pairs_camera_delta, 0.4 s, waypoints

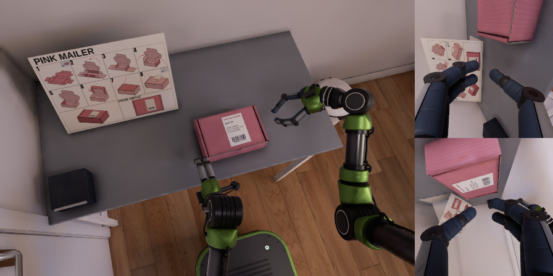R 233 -76 931, -80 41 43, 21 88 -44, 22, tips 0 -20 146, 12 19 147, -12 19 146. L -21 87 889, -29 -63 72, 3 74 67, 16, tips 0 17 145, 12 -16 147, -12 -16 146. Base. Camera 1770, 5 -35 -94

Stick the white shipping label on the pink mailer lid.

R: position x=+29 y=-11 z=-3 rotation rx=+0.0 ry=+0.0 rz=-0.2 thumb thumb_x=+0 thumb_y=+1 thumb_z=+0 index index_x=+0 index_y=-1 index_z=+0 middle middle_x=+0 middle_y=-1 middle_z=+0 | L: position x=+0 y=+0 z=+0 grip=-1 thumb thumb_x=+0 thumb_y=+0 thumb_z=+0 index index_x=+0 index_y=+0 index_z=+0 middle middle_x=+0 middle_y=+1 middle_z=+0 | base forward=+0 left=+0 turn_left=+0.0
